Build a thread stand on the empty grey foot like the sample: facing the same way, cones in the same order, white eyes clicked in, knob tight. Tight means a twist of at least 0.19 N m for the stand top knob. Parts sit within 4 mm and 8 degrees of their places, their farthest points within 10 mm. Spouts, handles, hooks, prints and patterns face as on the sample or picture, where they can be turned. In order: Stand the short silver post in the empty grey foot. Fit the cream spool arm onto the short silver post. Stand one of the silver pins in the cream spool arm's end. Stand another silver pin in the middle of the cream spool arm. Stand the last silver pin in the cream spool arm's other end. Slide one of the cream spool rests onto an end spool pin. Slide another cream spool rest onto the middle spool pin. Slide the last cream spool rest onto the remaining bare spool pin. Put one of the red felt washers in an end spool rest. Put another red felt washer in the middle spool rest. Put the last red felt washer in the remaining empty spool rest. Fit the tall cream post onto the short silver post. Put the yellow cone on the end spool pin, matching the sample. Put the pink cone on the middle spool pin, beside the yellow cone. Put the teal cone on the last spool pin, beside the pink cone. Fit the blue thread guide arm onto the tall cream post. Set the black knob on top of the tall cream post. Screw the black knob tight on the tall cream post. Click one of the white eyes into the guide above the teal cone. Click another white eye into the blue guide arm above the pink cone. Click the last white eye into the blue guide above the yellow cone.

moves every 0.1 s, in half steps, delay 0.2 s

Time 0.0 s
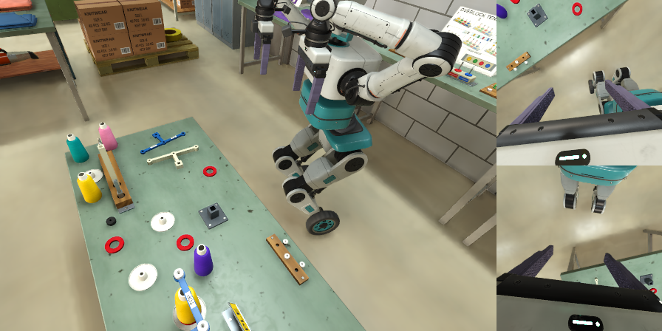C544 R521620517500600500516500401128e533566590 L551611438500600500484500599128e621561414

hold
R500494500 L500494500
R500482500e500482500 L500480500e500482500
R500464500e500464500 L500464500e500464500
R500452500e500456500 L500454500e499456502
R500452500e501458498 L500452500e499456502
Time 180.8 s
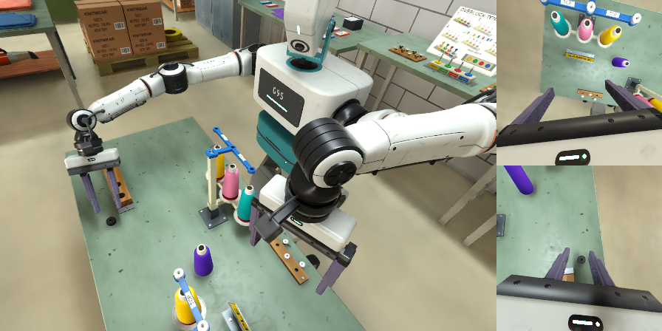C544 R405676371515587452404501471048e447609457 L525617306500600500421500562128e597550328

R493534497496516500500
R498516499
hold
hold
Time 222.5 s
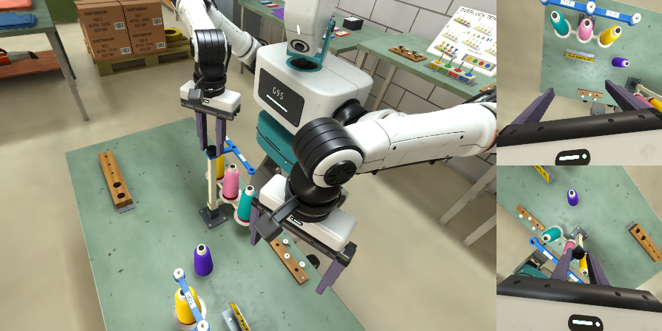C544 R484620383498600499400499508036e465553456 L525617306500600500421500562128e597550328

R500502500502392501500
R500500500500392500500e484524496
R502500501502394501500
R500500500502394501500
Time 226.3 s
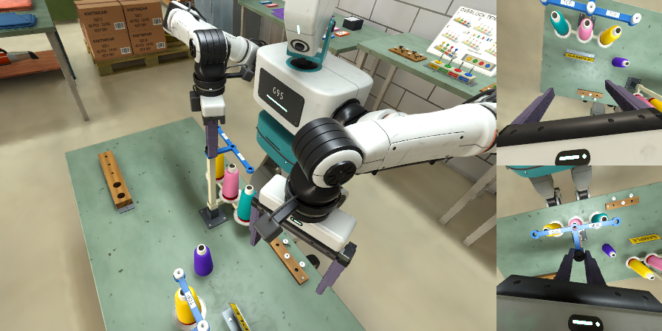C544 R484620383499600499506499400026e459562454 L525617306500600500421500562128e597550328

R499500502500580500500e516476504
R501500503500580500500
R501500503501580498500
R500500500501580498500
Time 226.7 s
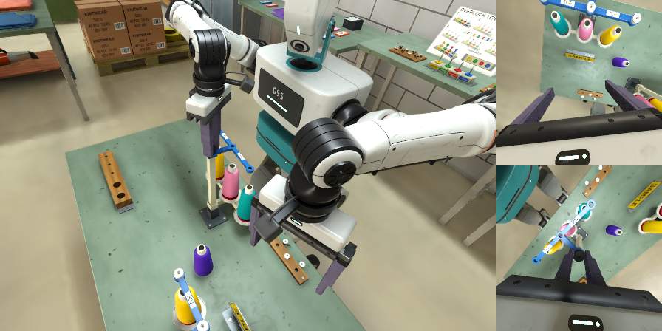C544 R484620383498600498448498415026e462558456 L525617306500600500421500562128e597550328

R500500500501580498500
R502500501501580498500e518476503
R502500501501582498500
R502500501500580500500
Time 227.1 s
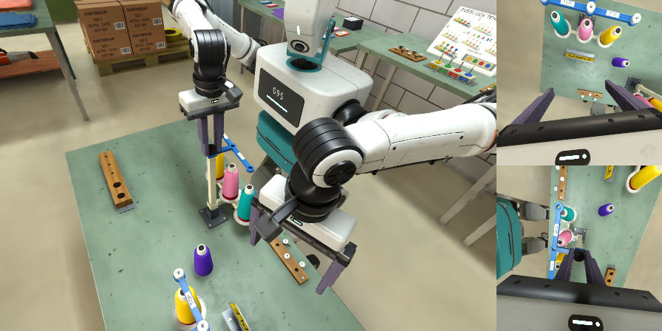C544 R484620383499600499408498460026e465553457 L525617306500600500421500562128e597550328

R502500501498580499500
R499500502498580499500
R500500500501580498500
R500500500501580498500e525476502
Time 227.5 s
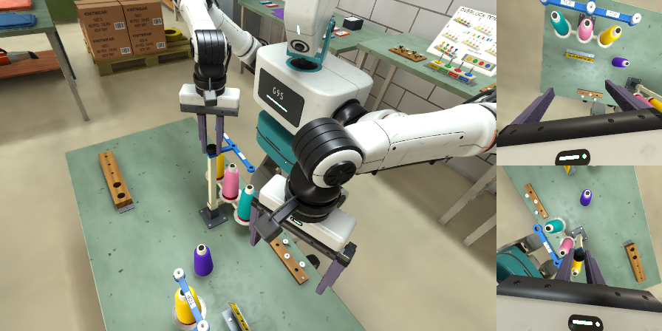C544 R484620383499600499402499520026e468549458 L525617306500600500421500562128e597550328

R502500501500580500500
R502500501499580502500
R500500500500580500500
R500500500500580500500
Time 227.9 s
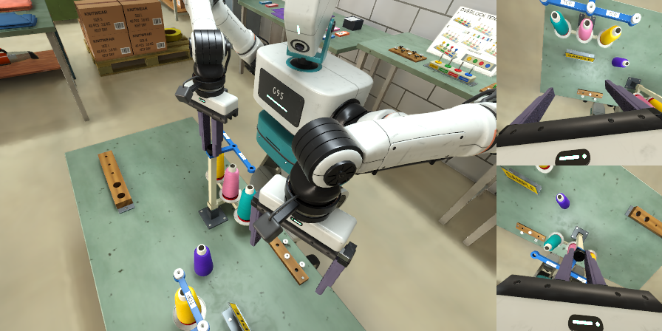C544 R484620383499600499431500573026e474544458 L525617306500600500421500562128e597550328

R500500500500578500500
R499500502500560500500
R499500502500540500500
R502500501500530500500e519490497
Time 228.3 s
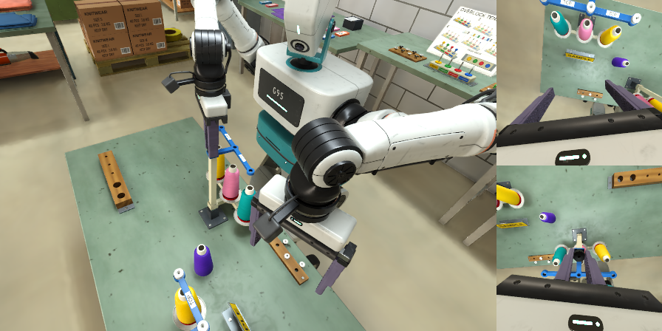C544 R484620383499600499477501597026e478541458 L525617306500600500421500562128e597550328

R500500500500492500500
hold
hold
hold
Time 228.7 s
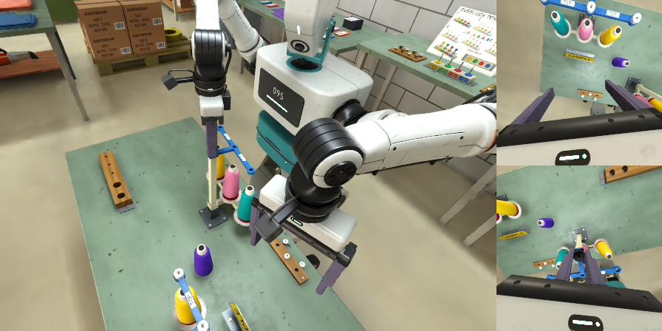C544 R484620383499600498480501598026e479540458 L525617306500600500421500562128e597550328

hold
R500500500500510500500
R500500500500520500500
R500500500500524500500
R500500500500522500500
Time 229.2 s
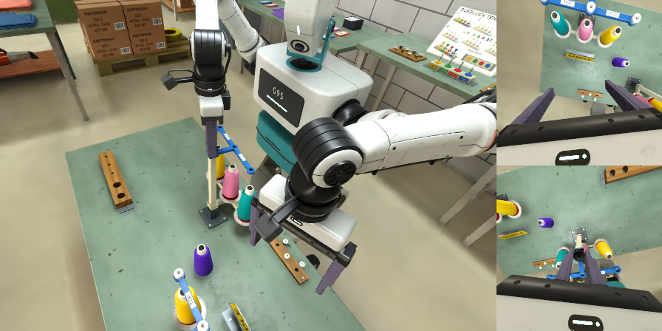C544 R484620383499600499486501599026e480540458 L525617306500600500421500562128e597550328

R502500501500516500500
hold
hold
R500500500500496500500
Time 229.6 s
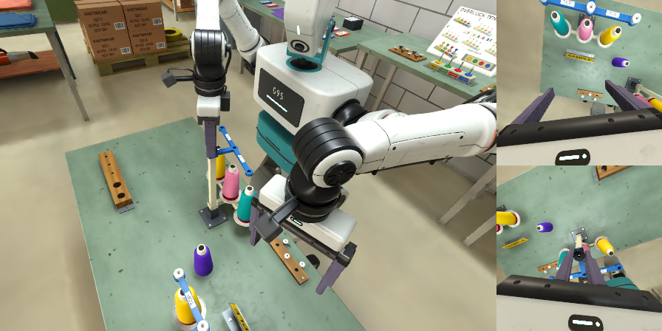C544 R484620383499600499495501600027e481539458 L525617306500600500421500562128e597550328

R500500500500488500500
R500500500500484500500
R500500500500482500500
R500500500500482500500
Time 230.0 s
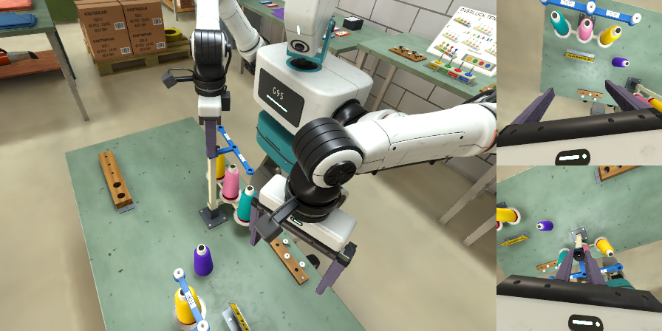C544 R484620383499600499488501599027e480540458 L525617306500600500421500562128e597550328

R500500500500484500514
R500500500500488500500
hold
hold
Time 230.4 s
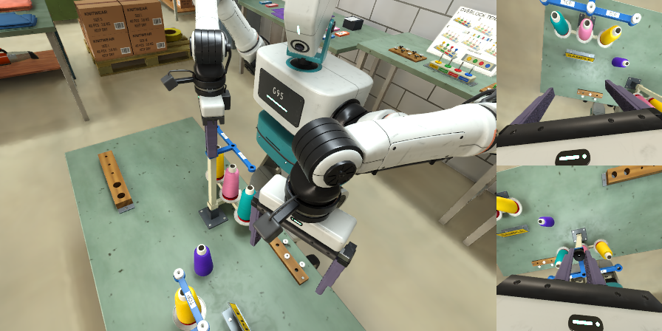C544 R484620383499600499477501597035e479541458 L525617306500600500421500562128e597550328

hold
hold
R499482502 L501480503
R494462508 L504468510501498498500
R478450532 L514502534503496499500
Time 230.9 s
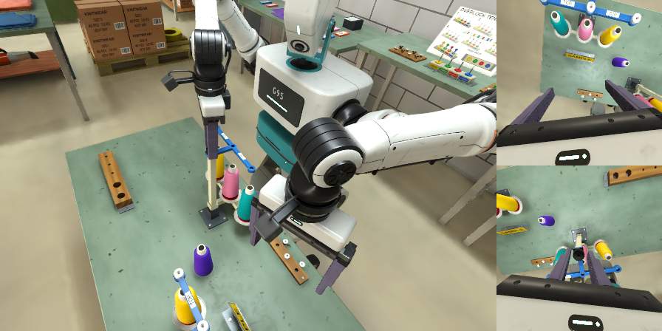C544 R484619383499600499476501597041e479540459 L525615306500600500421500562128e597550328

R461452557501502498500 L524550558503494497500
R449464574 L528576562503494497500
R443478580 L525584558505494498460
R442488582 L523588555505494498460
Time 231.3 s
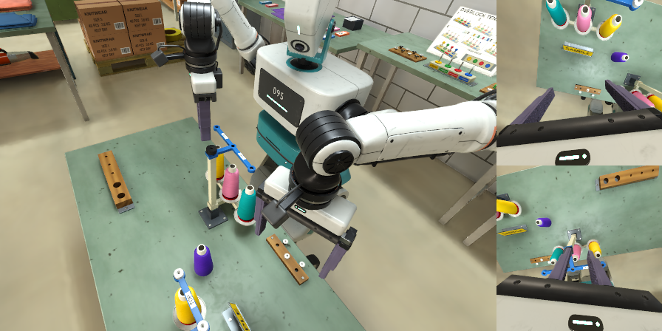C544 R476609394500600498477502597041e475538471 L529623316502600502419500559128e602552328

R439492583 L521590552506494496460
R439496583e484508574 L522590550506494496500e502514490
R441498584502502501500e476520572 L522590550503494497460
R444500583e468534571 L522590550503494497460
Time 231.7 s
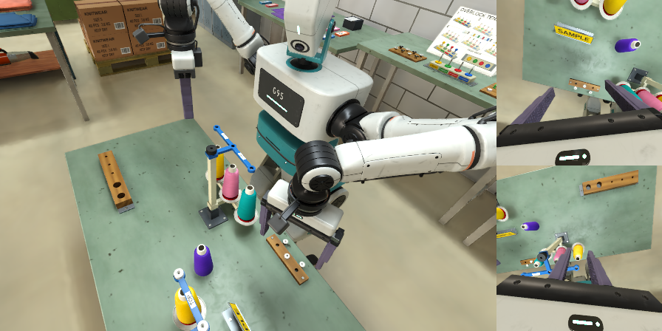C544 R463607412500600498477502597041e470540488 L534642328504600506416500555105e604556326

R442504582503502499500 L521590548505494498460
R439506583 L520592545504494500460
R440506581 L518594544504494500460
R442508582 L516592539503494497468
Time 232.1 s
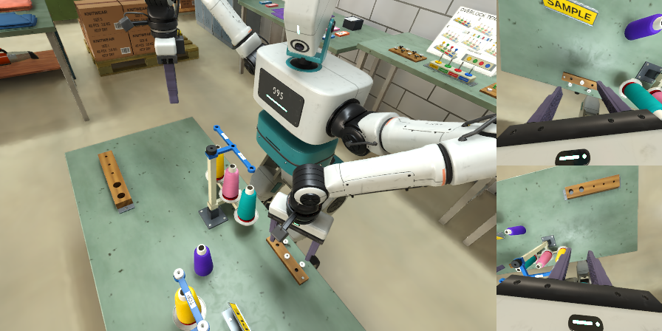C544 R450607431500600499479501598041e464548505 L539663338505599509414500551065e600559322

R442514582e486546559 L515586532503494497500
R446524577e487550553 L508566523
R453532567502502501500 L502542510502498501500
R469532543 L501520503
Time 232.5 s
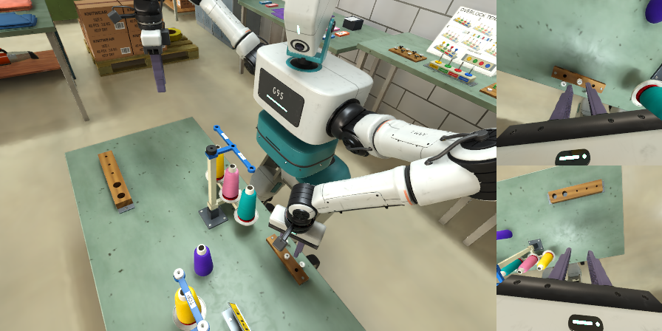C544 R437611448500600499479501598041e462558518 L542681346507599512412501547033e588563317

R487528521502500501500
R496516505
hold
R500500500
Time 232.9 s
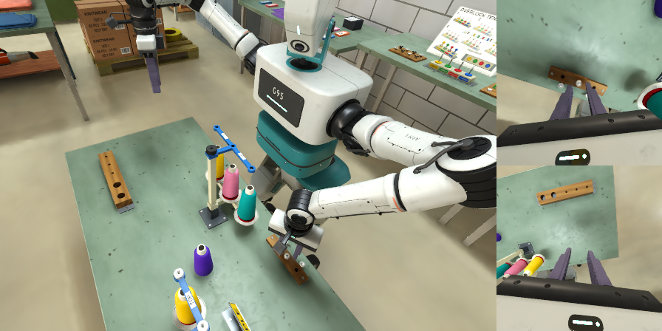C544 R433616454500600500479500598041e461562523 L542684346506599512412500547033e587564317

hold
R500500500
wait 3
L500512500
L499522497
L499524497
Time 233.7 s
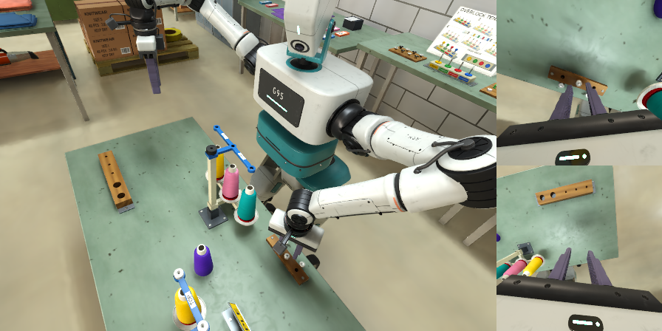C544 R433616454500600500479500598041e461562523 L542684346506599512412500547033e586565316

L500522500
hold
L500504500
L500500500
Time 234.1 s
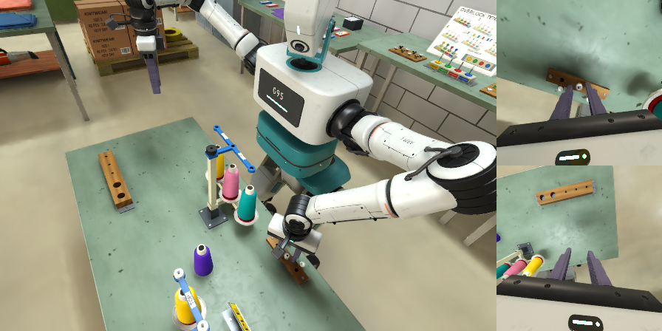C544 R433616454500600500479500598041e461562523 L542689346507599512412500547033e583567315

L500500500500498500467
Le495496502
hold
hold
hold
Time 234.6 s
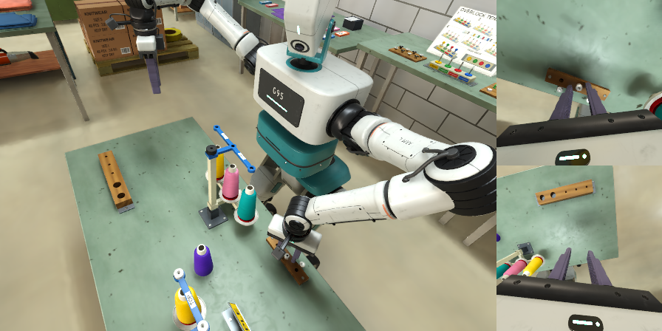C544 R433616454500600500479500598041e461562523 L542689346506599512411500546022e583566315

hold
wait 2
L500480500
L499456502
L493428506
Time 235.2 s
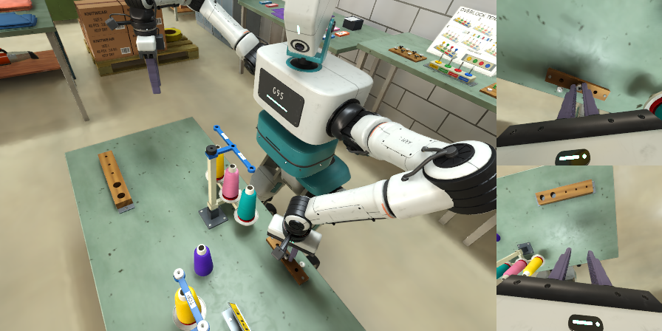C544 R433617454500600500479500598041e461562523 L542687346506599512411500546015e584566316

L485410511
L475400518
L470398524
L465398527500502500500
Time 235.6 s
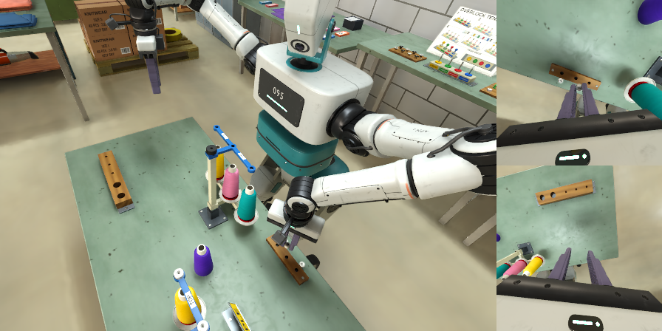C544 R433616454500600500479500598041e461562523 L538669348506599512411500546015e593558321

L462400529
L459400531
L456402532e486476518
L456402533502500501500e481480514
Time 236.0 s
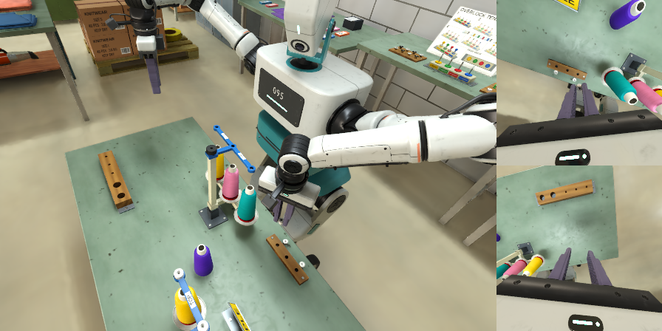C544 R433616454500600500479500598041e461562523 L531647354506599511412500547015e593550327

L456404533e473486508
L453404535e462492502
L450408536500500500500e453494504
L444422540e440496503
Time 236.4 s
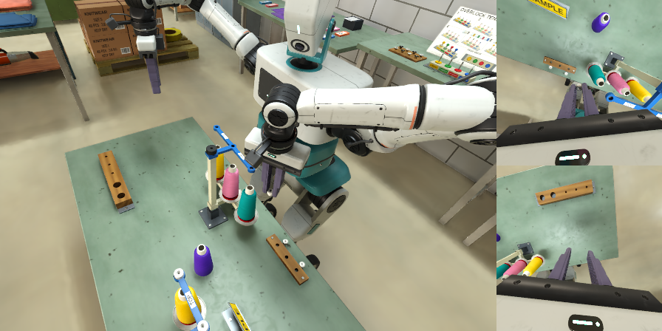C544 R433616454500600500479500598041e461562523 L521625361505599511412499547015e587547329

L444444541e431502499
L461484527e448514489
L482520512e476518486
L497522503501500503500
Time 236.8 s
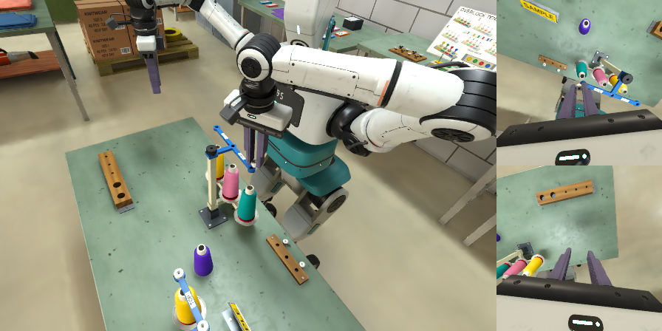C544 R433617454500600500479500598041e461562523 L510614368506599511412500547015e575547329

hold
hold
hold
L500502500
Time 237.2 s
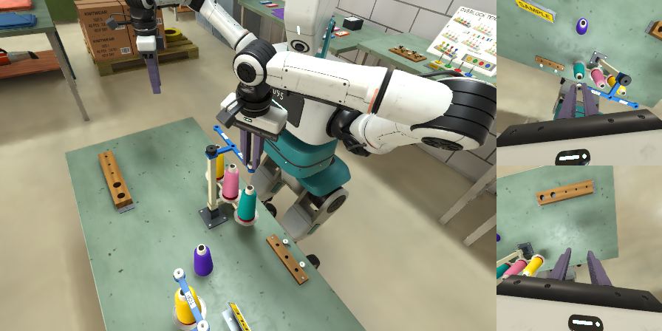C544 R433616454500600500479500598041e461562523 L510616369504599511412499547015e574549328

hold
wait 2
L502502510
L506504516
L505506513
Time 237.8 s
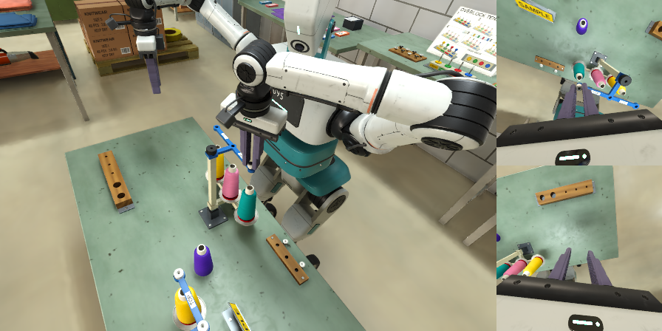C544 R433616454500600500479500598041e461562523 L510617370505599511412499547015e574549328

L502506505
L500510500501500498500
L500514500
L500514500
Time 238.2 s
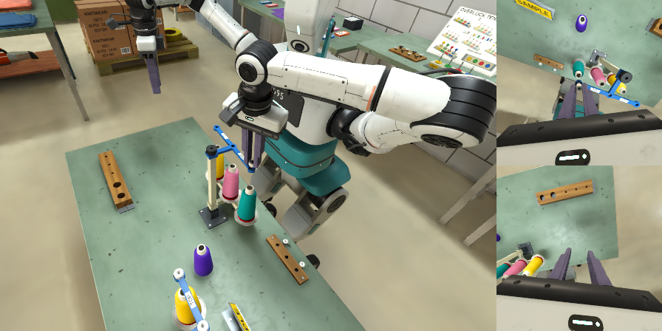C544 R433616454500600500479500598041e461562523 L511618371505599511412499547015e574548328

L500512500
L498512499
L498514499
L498518499
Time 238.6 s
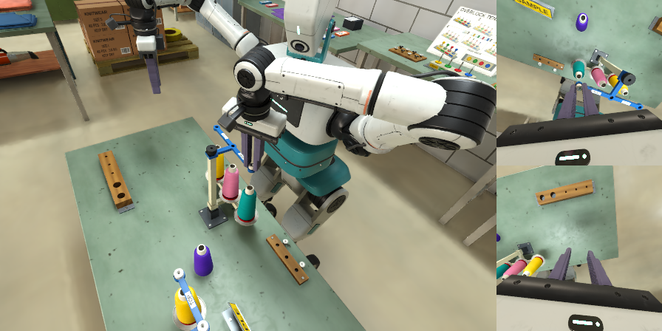C544 R433616454500600500479500598041e461562523 L511620371505599511412499547015e573549328

L496520500
hold
hold
L495512502
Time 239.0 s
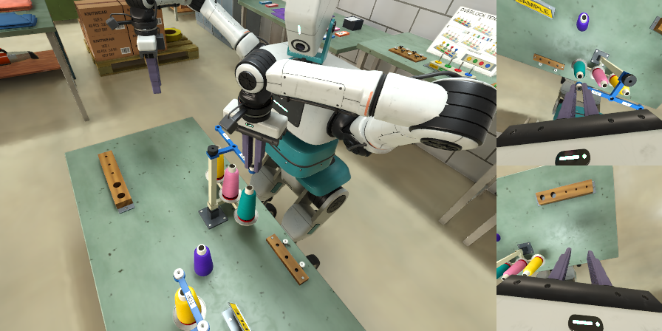C544 R433616454500600500479500598041e461562523 L512621371506599511412500547015e573549328

L495508502
L495502502
L495500502502500501516
L497500501
L497500501
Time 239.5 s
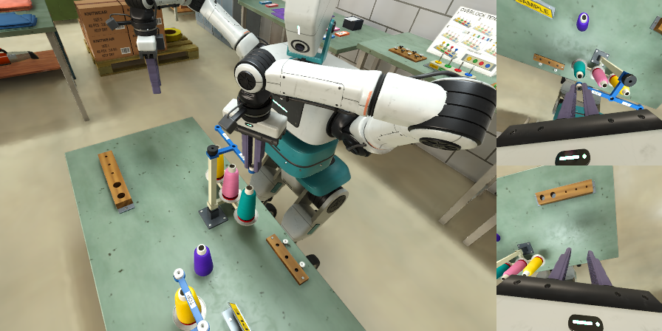C544 R433617454500600500479500598041e461562523 L511621371506599511412500547015e573549328

hold
hold
hold
L500482500
L505462498500502500500
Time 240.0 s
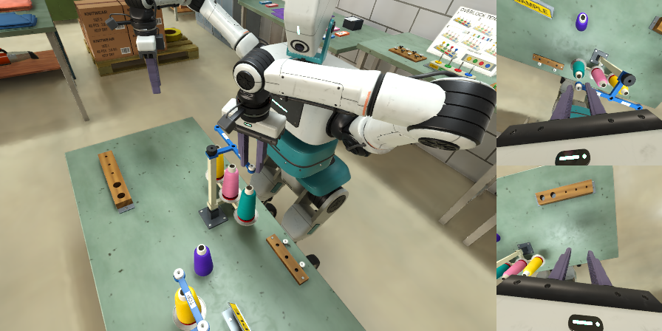C544 R433616454500600500479500598041e461562523 L511621371505599512412499547031e573549328

L525454491503506497500
L549464481506510496500
L563504474509512495500
L568548472509514495500
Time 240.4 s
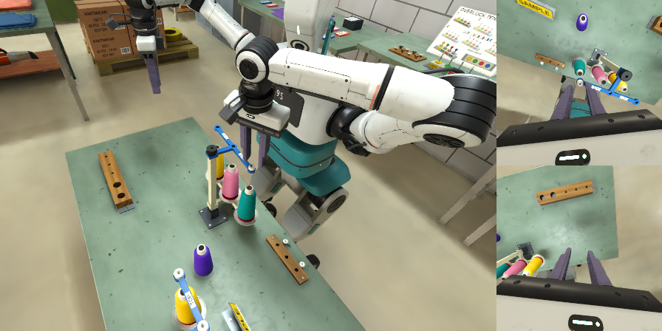C544 R433616454500600500479500598041e461562523 L515613370507599513413499550031e579549327

L565574473508514492500
L559580477508512492500e538562462
L550586480507512494500e529562467
L542590483505512493500e522556472
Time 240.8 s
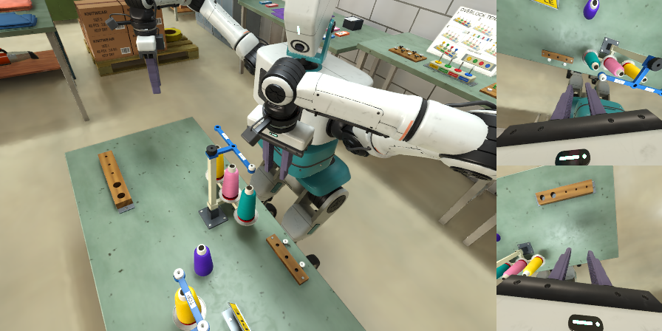C544 R433616454500600500479500598041e461562523 L529624364512598519419499558031e590562318

L536594487505512493500
L531596489505512493500
L525596491507514494500
L520596493507514494500
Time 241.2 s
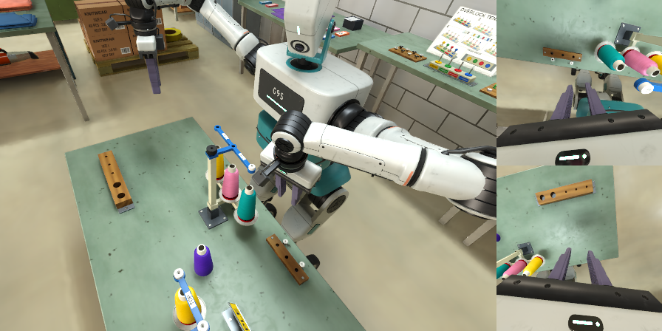C544 R433617454500600500479500598041e461562523 L538644361518596522424500565031e593573313

L515598495505512493500
L510598496505512493500e450498496
L508596497505512493500e434478503
L505588498504510495500e429486505
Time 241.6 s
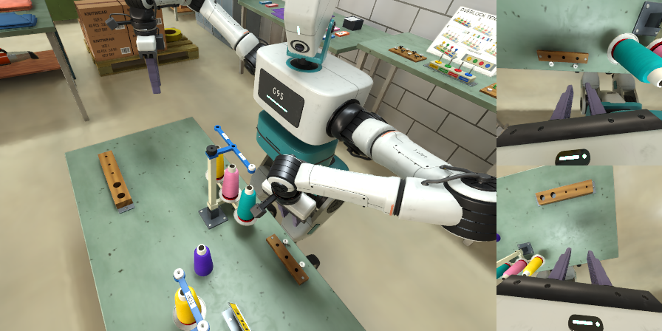C544 R433616454500600500479500598041e461562523 L542666360526593525431500573031e586577311

L503564499503506497500
L501540498501504498500
L500520500
hold
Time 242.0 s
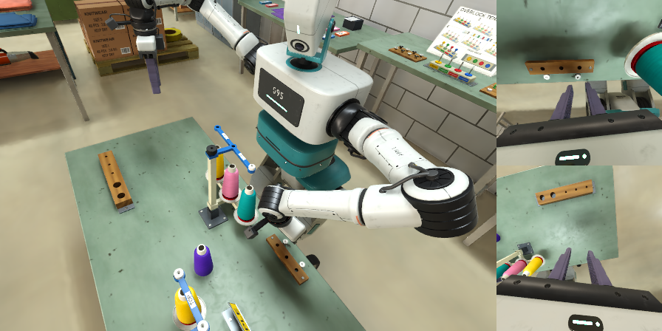C544 R433617454500600500479500598041e461562523 L544683359532591526436500577031e574577311

hold
hold
hold
L500510500
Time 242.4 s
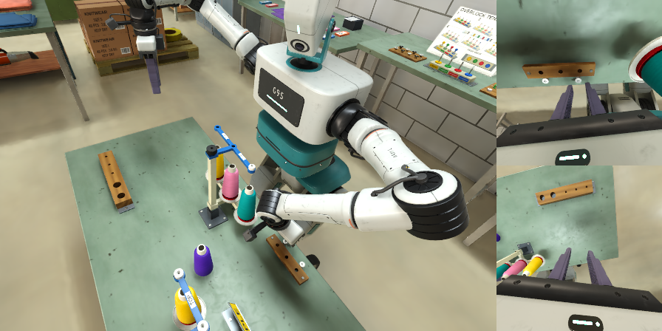C544 R433616454500600500479500598041e461562523 L544684359532591526437500578031e573577311

L500522500502500501500e487502501
L500526500e479496504
L500522500e479496504
L500512500
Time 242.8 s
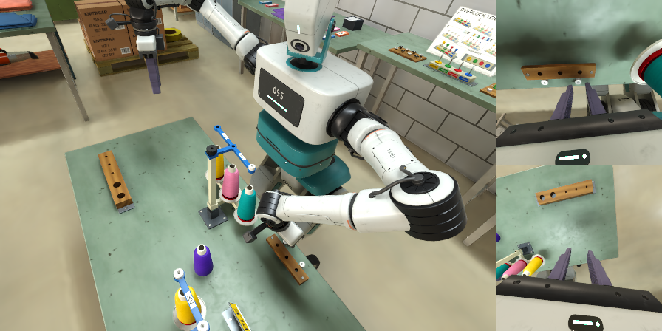C544 R433616454500600500479500598041e461562523 L543687359531591526437500577031e571577312

hold
hold
L500500500499500502469
hold
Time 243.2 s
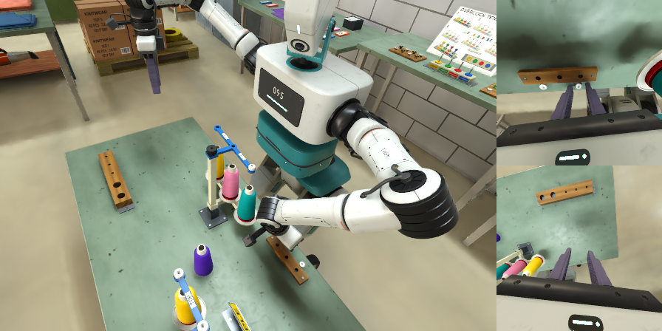C544 R433616454500600500479500598041e461562523 L543689359532591526437499577031e569577312

hold
hold
hold
hold
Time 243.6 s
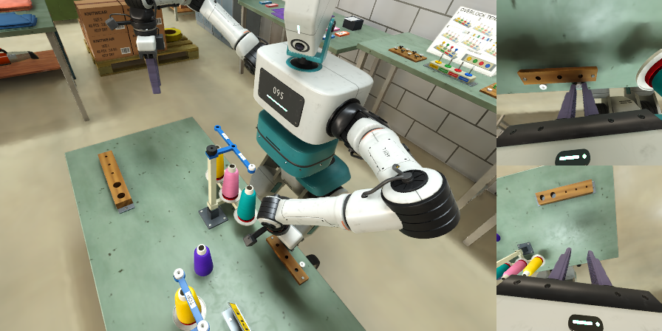C544 R433616454500600500479500598041e461562523 L544690359531591526437499577014e569577312

L500480500
L500456500500498500500
L499430502500490500500
L498410504501480498500
L496398509501472498500
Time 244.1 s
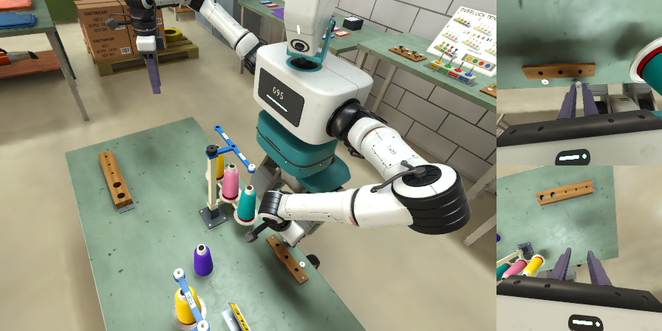C544 R433617454500600500479500598041e461562523 L543678359529592527433499574014e576573312

L495392513501470498500
L490390518501470498500
L487392527501468498500
L484398539501468498500
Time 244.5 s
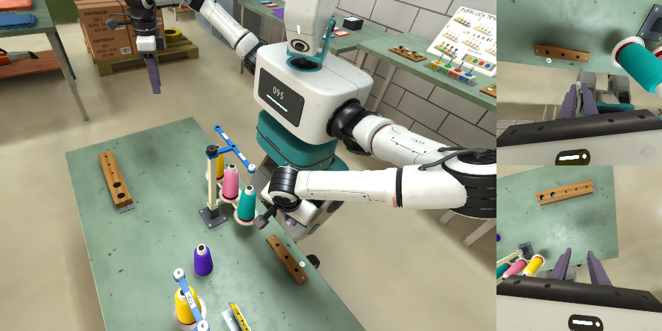C544 R433616454500600500479500598041e461562523 L542657362523592533419499559014e591567316

L478408552502470501500
L468430571502470501500
L458452589503468499500
L449470596503468499500
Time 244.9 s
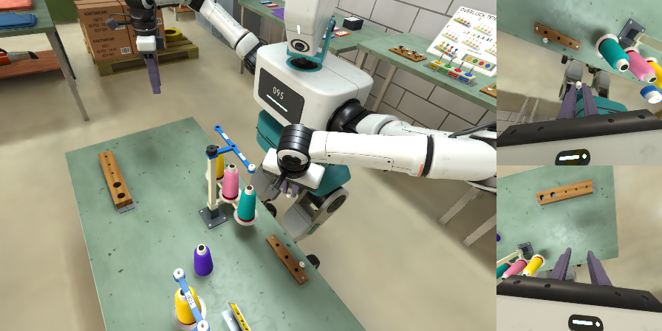C544 R433616454500600500479500598041e461562523 L537638373514592537408499539014e595558321

L442476593502468501500e442452534
L430466575501468503500e442476519
L420446551503468503500e448496504
L416432519504468502500e461502499
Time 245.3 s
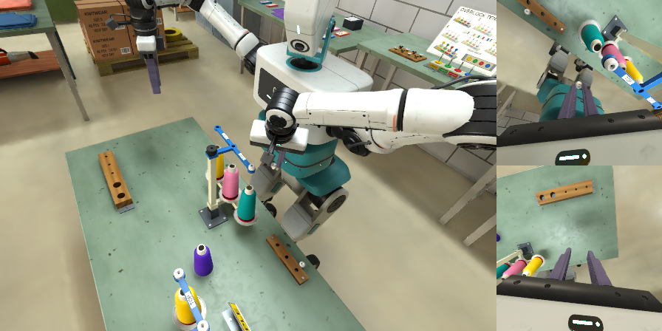C544 R433617454500600500479500598041e461562523 L524631392505592538401499516014e582548328

L418426494502468501500e471504497
L418432479502468501500e472508495
L422448474501472503500e470506498
L446486479499480502500e478504500
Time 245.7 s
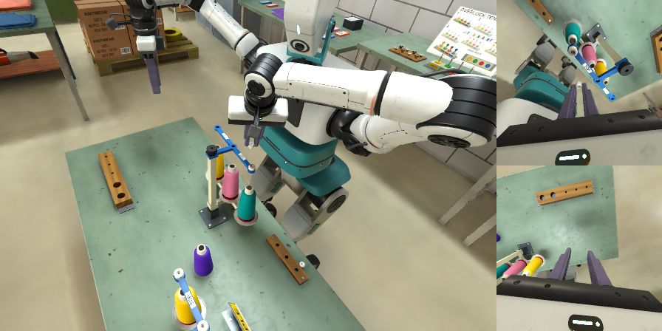C544 R433616454500600500479500598041e461562523 L506616392495592539400498492014e574548328

L474516489499486502500
L493520497
L498508499500498500500
hold
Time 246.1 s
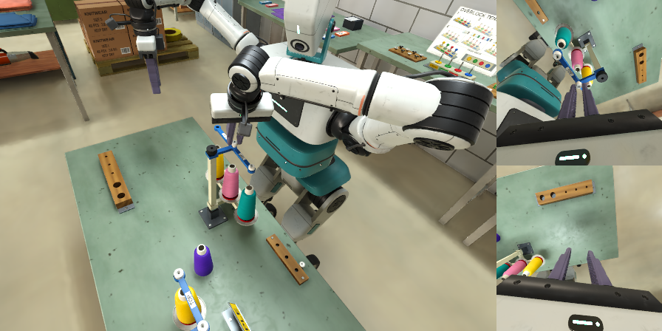C544 R433616454500600500479500598041e461562523 L499616389490592539402497481014e572549328

hold
hold
L499502519e487504499
L495504533e477508499
